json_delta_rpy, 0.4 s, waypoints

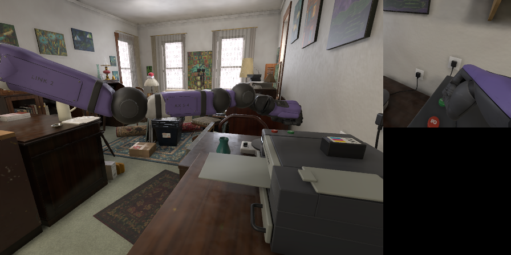R 496 -721 198, 54 -31 -78, 5 -92 40, 0, tips 22 45 80, 18 50 119, 6 36 87, -9 31 78, -20 32 71. Base. Camera -219 -594 370, 91 31 -28, 32 -95 -1

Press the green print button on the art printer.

{"arm": {"position": {"x": -0.5, "y": -8.5, "z": -8.0}, "thumb": {"thumb_x": -0.2, "thumb_y": 0.4, "thumb_z": 0.6}, "index": {"index_x": 0.1, "index_y": 0.3, "index_z": -0.3}, "middle": {"middle_x": 0.0, "middle_y": 0.1, "middle_z": -0.8}, "ring": {"ring_x": 0.0, "ring_y": -0.1, "ring_z": -0.2}, "little": {"little_x": 0.1, "little_y": 0.0, "little_z": 0.0}}, "base": {"forward": -0.1, "left": 0.0, "turn_left": 0.0}}
